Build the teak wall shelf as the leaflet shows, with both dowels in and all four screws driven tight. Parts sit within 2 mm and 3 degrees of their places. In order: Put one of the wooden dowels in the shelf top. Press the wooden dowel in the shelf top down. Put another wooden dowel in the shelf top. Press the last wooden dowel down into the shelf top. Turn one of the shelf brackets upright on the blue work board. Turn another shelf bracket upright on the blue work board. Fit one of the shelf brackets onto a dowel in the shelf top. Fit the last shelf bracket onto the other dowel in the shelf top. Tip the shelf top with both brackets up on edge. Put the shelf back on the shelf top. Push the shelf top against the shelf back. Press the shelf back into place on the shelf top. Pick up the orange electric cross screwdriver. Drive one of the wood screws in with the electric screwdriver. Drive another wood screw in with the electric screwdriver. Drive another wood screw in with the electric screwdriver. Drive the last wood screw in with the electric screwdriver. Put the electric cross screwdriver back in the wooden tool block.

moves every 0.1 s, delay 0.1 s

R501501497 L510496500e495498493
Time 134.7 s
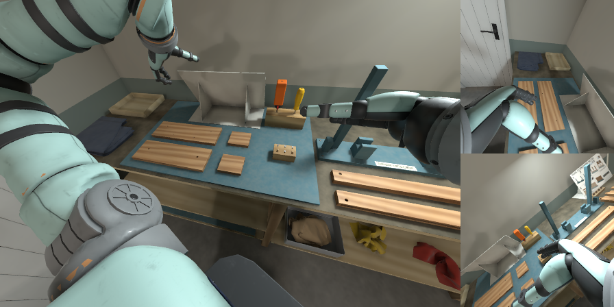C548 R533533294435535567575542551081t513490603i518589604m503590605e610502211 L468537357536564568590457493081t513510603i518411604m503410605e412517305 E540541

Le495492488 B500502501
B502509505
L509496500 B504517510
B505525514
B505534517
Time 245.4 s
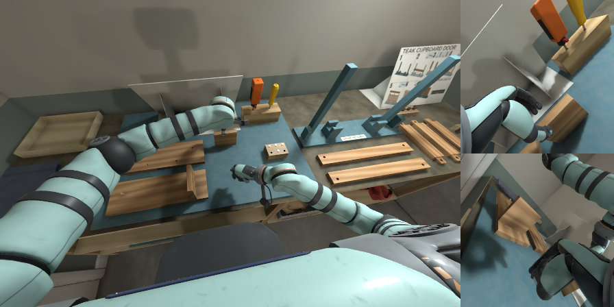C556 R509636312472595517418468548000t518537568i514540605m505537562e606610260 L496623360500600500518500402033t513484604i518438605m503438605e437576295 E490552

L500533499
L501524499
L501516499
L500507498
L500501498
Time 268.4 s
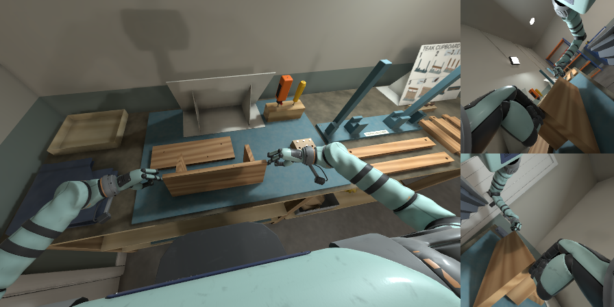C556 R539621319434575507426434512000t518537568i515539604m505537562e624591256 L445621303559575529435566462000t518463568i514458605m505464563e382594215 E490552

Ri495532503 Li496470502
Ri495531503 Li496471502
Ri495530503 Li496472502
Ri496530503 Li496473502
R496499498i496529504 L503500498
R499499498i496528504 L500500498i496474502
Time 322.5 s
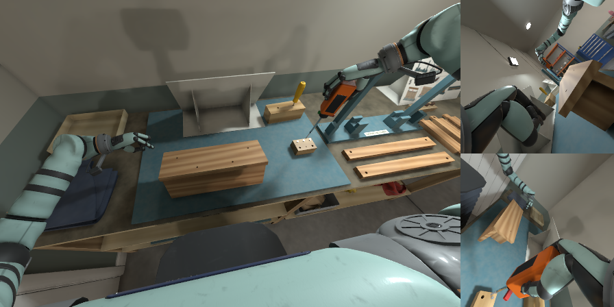C556 R580570347493600504404493525035t511512604i514559605m502559606e629542275 L434613331559577524429564471000t518463568i514460604m505464563e387597244 E490552

R456475493497499500500
R453485494497500500500
R451492494497500501500
R450495493497500501500
R450497492498500501500
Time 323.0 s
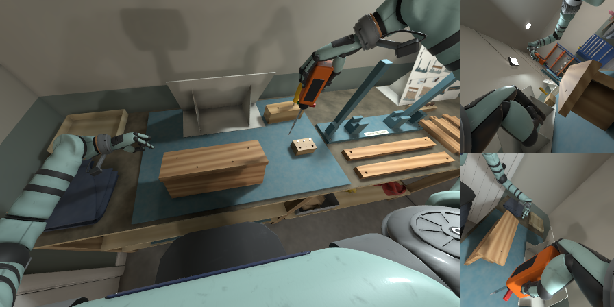C556 R553560344494600497403495525035t511512604i516559605m503559606e621543291 L434613331559577524429564471000t518463568i514460604m505464563e387596243 E490552

R449498492498500501500
R450498493497500500500
R450498494497500500500
R450498493498500501500
R450498493498500501500
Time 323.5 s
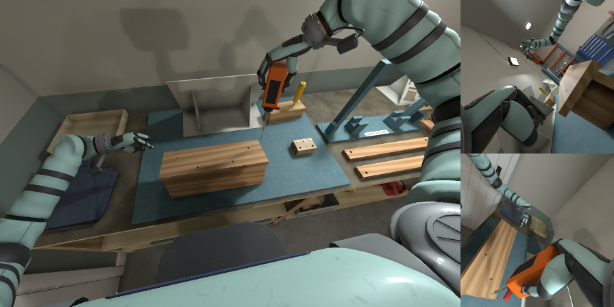C556 R529560341495600492403497525035t511512604i516559605m503559606e609544303 L434613331559577524429564471000t518463568i514460604m505464563e387597243 E490552

R450499493497500501500
R450498493497500501500
R450498493497500500500
R451498494497500500500
R451499494498500501500
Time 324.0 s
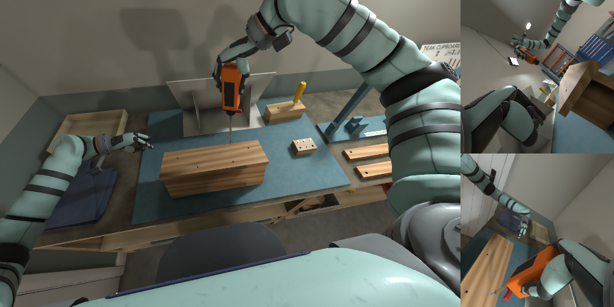C556 R501559338496599486403499525035t511512604i516559605m503559606e589543316 L434613331559577524429564471000t518463568i514460604m505464563e387596243 E490552

R451499493498500501500
R451500493497500501500
R451502494497500501500
R453504494498500501500
R460505495498500501500
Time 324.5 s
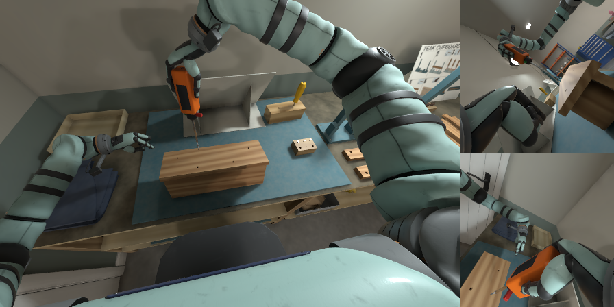C556 R473560334496598480403501525035t511512604i516559605m503559606e565541321 L434613330559577524429564471000t518463568i514460604m505464563e387596243 E490552

R468505495
R478504497499500501500
R486502498
R493501498
R499499499
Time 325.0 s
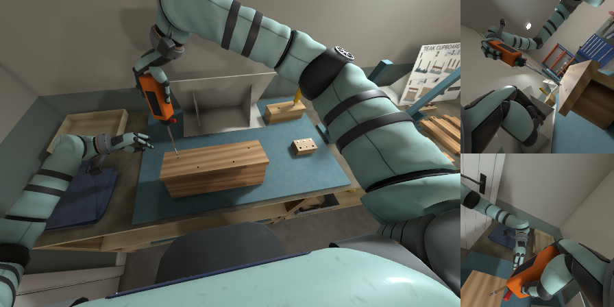C556 R456563332496597477403502524035t511512604i516559605m503559606e549541321 L434613330559577524429564471000t518463568i514460604m505464563e388596243 E490552

hold
hold
hold
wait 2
R503498499
hold
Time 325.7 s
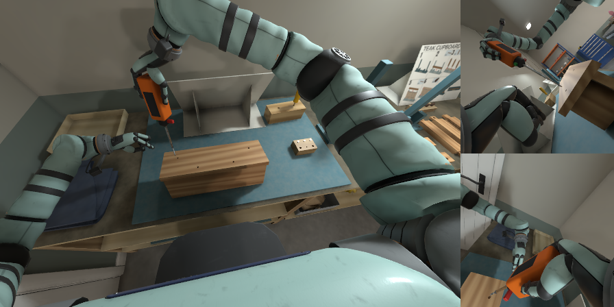C556 R456564332496597477403501524035t511512604i516559605m503559606e549542321 L434613330560577524429564471000t518463568i514460604m505464563e388597243 E490552

hold
hold
R522494503
R541491508 L502498501499500501500
R549492509 L510499510494499505500
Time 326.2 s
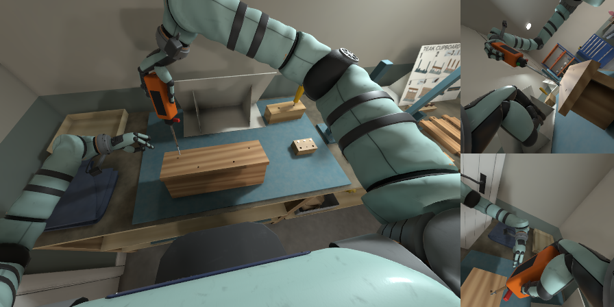C556 R462563334496597478403501525035t511512604i516559605m503559606e553542321 L434613331560577524429564471000t518463568i514460604m505464563e388597243 E490552

R550496508 L517500519489498509500
R549497508 L519500522487498511500
R548497508 L520500521487498511500
R548498507 L527501517488498510500
R548498507 L537501512489498509500
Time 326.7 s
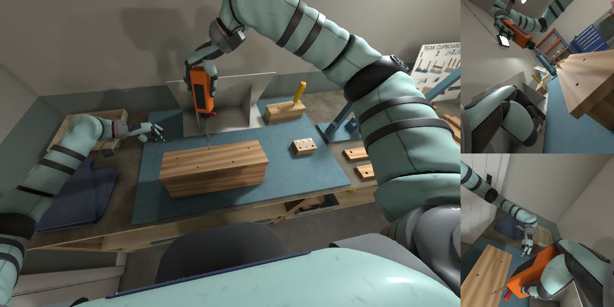C556 R490562339495597478403501525035t511512604i516559605m503559606e579544319 L445615341544590506420541456000t518463568i514460604m505464563e389588260 E490552

R549497507 L544501508489498509500
R546497506 L548501507489499509500
R528498504 L550501507490499509500
R510498501 L549502507490498508500
L547504504491498507500
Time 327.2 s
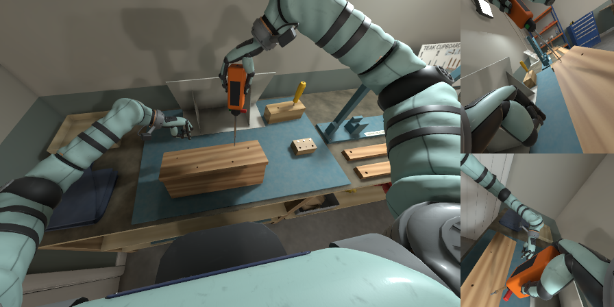C556 R507562342495597478403501524035t511512604i516559605m503559606e591545314 L470617346528595487417517447000t518463568i514460604m505464563e400582278 E490552

L545505501493499506500
L539505498
L531505495
L518503493
L508500493
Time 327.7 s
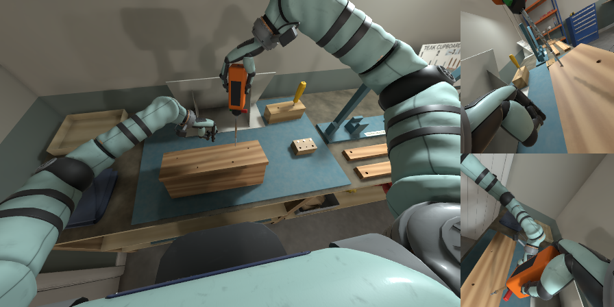C556 R508562342496597477403501524035t511512604i516559605m503559606e592545314 L488620345523595480416509446000t518463568i514460604m505464563e411581285 E490552

L503498493
L502498491
L501497491
L501497492
L501497493
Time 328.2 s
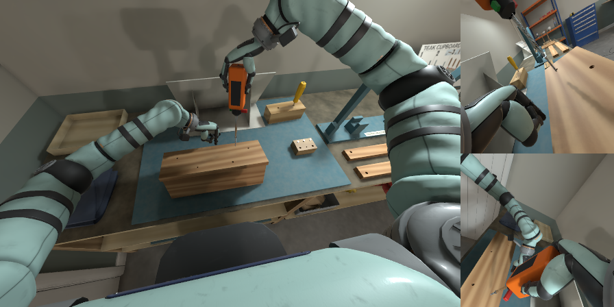C556 R508562342496597477403501524035t511512604i516559605m503559606e592545314 L490620341523595481416510446000t518463568i514460604m505464563e410582284 E490552

L500497494
L500498495
L500498496
L500498496
L500498496
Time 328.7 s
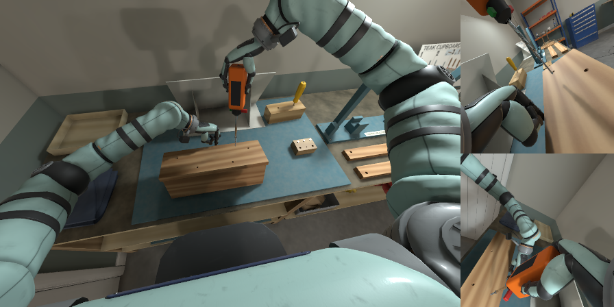C556 R508562342496597477403501524035t511512604i516559605m503559606e592545314 L490620339523595481416510446000t518463568i514460604m505464563e409582283 E490552

hold
hold
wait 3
R498497498 L500498498
hold
hold
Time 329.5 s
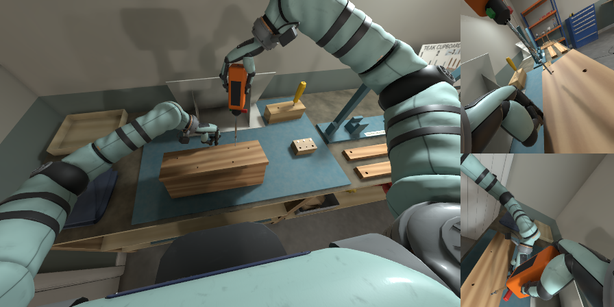C556 R507562342496597477403501524035t511512604i516559605m503559606e592545314 L490620339523595481416510446000t518463568i514460605m505464563e409582283 E490552

hold
L500498497
L500498496
L500498496
hold
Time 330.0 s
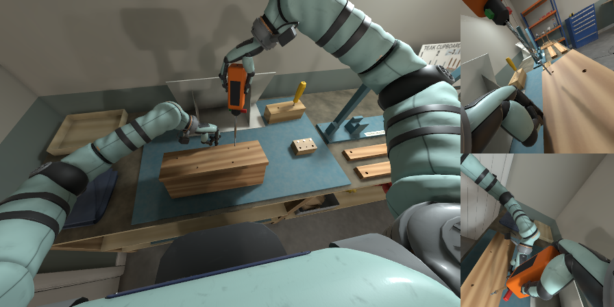C556 R507562342496597477403501524035t511512604i516559605m503559606e592545314 L490620338523595481416510446000t518463568i514459605m505464563e409582283 E490552

L500498497
Li500501500
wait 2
L500498497
Li500502499
L501498497
hold
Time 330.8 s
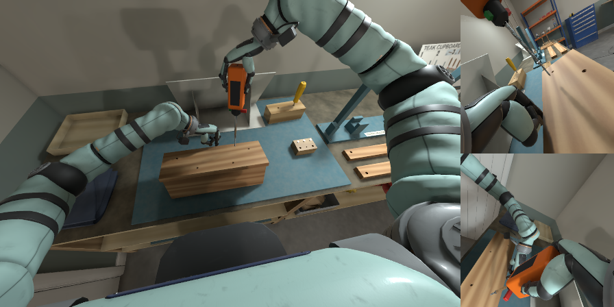C556 R507562342496597477403501524035t511512604i516559605m503559606e592545314 L490619337523595481416509446000t518463568i514459605m505464563e409582283 E490552

L500498499i501504498
L499499502i501504499
L498500505i501503499
L497500508
L492498512500500500500i499499500
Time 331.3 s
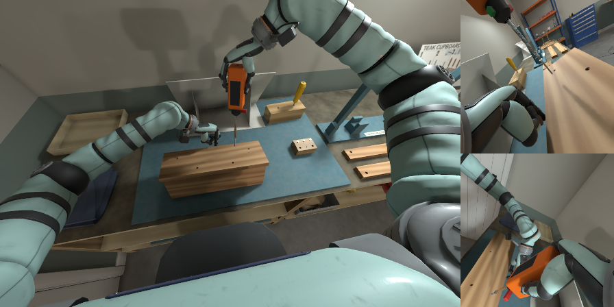C556 R507562342496597477403501524035t511512604i516559605m503559606e591545315 L490620340523595481416510446000t518463568i515463604m505464563e410582284 E490552

L484495515i500499500
L476493511i499500500
R496498498 L468491505501500499500
R481498495 L460491499504501497500i500499501
R465497492500500499500 L455493494507501494500i500498501
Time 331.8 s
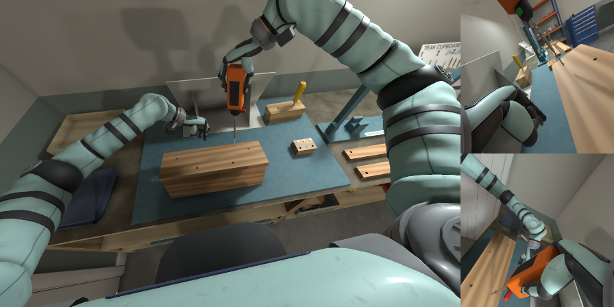C556 R504562341496597477403501524035t511512604i516559605m503559606e588545315 L475617345525595483416512447000t518463568i515462604m505464563e403580281 E490552

R458497491 L453494492510501492500i500498501
R457498491 L452495491511501492500i499498501
R458498491501501499500 L453495490511502492500
R460498492 L455495489511502491500
R460498492 L458496489511501491500
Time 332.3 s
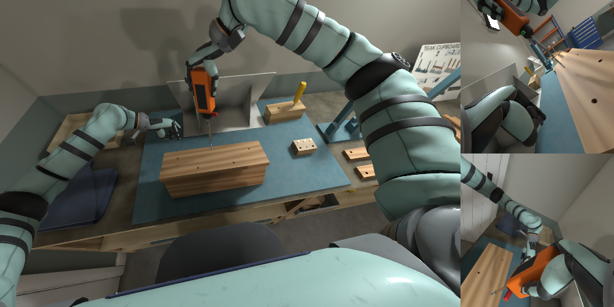C556 R483562338498597477403504525035t511512604i516559605m503559606e575543320 L453615342538592500418533453000t518463568i515461604m505464563e393585267 E490552

R460498491 L462496487511501491500
R460498491500500500500 L470495483511502491500e491509474
R462500492 L479495479511502491500
R470501493 L483495477512502491500
R479502494 L486495477512502491500
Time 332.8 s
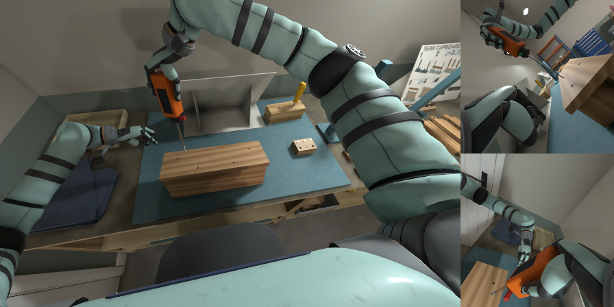C556 R460563334499597477403505525035t511512604i516559605m503559606e552540321 L435612333555581520426558466000t518463568i515461604m505464563e386592247 E490552

R486502495 L493496485507501494500
R491501496 L500498494
R496500498 L502499499
hold
hold
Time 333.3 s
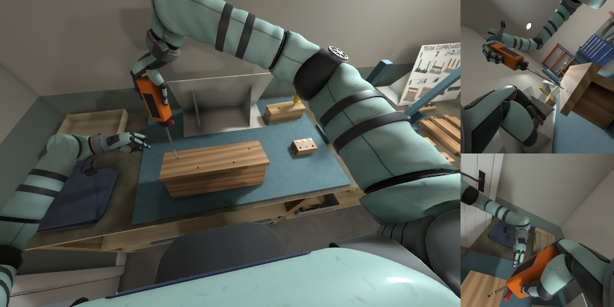C556 R455565333498597477403504525035t511512604i516559605m503559606e547541320 L432611330559577524429564471000t518463568i515461604m505464563e386595242 E490552

hold
hold
hold
R503497499 L502498499
L503498500
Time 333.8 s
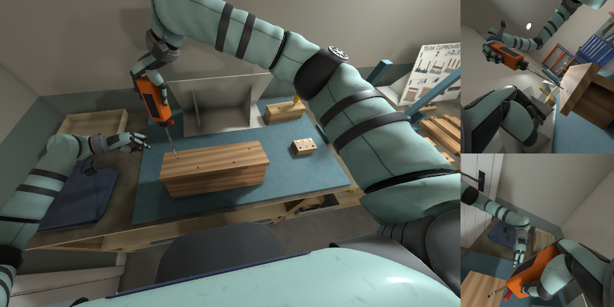C556 R455565333498597477403504525035t511512604i516559605m503559606e547541321 L432611330559577524429564471000t518463568i515461604m505464563e386595242 E490552

hold
hold
hold
R502499499
R503501498501500500500
R503502498
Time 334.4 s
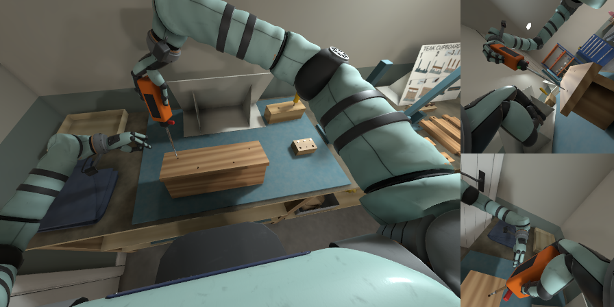C556 R455565333498597477403504525035t511512604i516559605m503559606e548541321 L433611330559577524429564471000t518463568i515461604m505464563e386595243 E490552

R502503498t505548479i501471487m502472484
R502503497
R502503497
R502503498i499472488
R502503497
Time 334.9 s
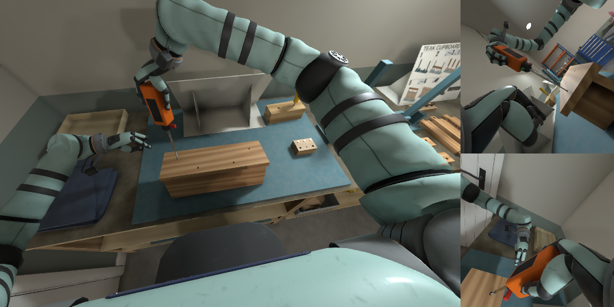C556 R456569332498598478403504525035t511512604i518559605m502559606e549543321 L433611330559577524429564471000t518463568i515461604m505464563e386595243 E490552

R502503497
R501503497i497473489
R501503497
R502503498
R502502498
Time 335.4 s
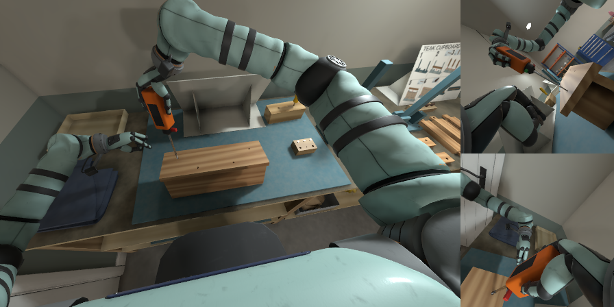C556 R456571331498598478403504525035t511512604i520559606m502559606e549545321 L433611330559577524429564471000t518463568i515461604m505464563e386595243 E490552

hold
hold
hold
R502501498
R502504498t506548479
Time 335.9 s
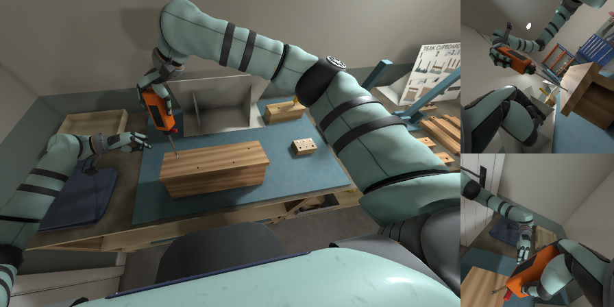C556 R456572331498598478403504525035t511512604i520559606m502560606e550545321 L433611330559577524429564471000t518463568i515461604m505464563e386595243 E490552

R502507497
R502509497
R502511497t507548478i497469486m502476491
R501513497
R501513497 L501499500
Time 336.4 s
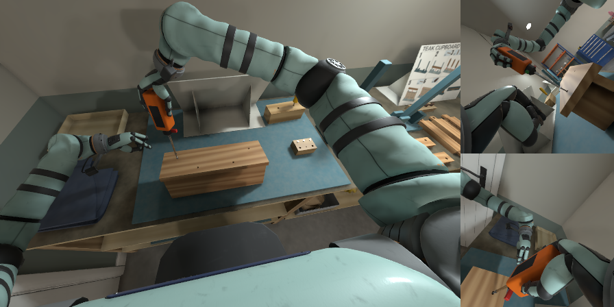C556 R455572331497598479403503525035t511513604i519560605m507561606e549546322 L432611330559577524429564471000t518463568i515461604m505464563e386595243 E490552

R502513497
R502513497
R501514497
hold
R502514497
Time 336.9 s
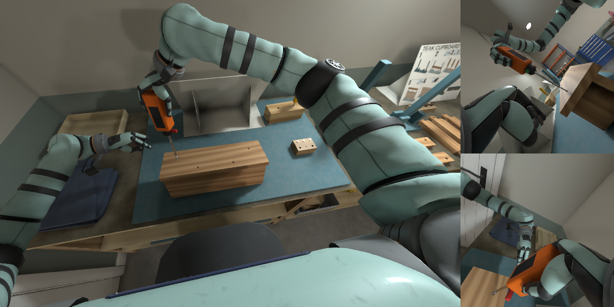C556 R455573331497598478403503525035t510513604i519559605m508561606e549546322 L432611330559577524429564471000t518463568i515461604m505464563e386595244 E490552

hold
R502514497
hold
R502514498
R502514498
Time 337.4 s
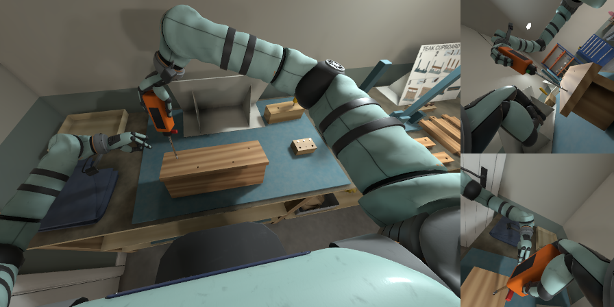C556 R455573331497598478403503525035t510513604i519559605m508561607e549547322 L432611330559577524429564471000t518463568i515461604m505464563e386595244 E490552

R502514497
R502515497
hold
hold
hold
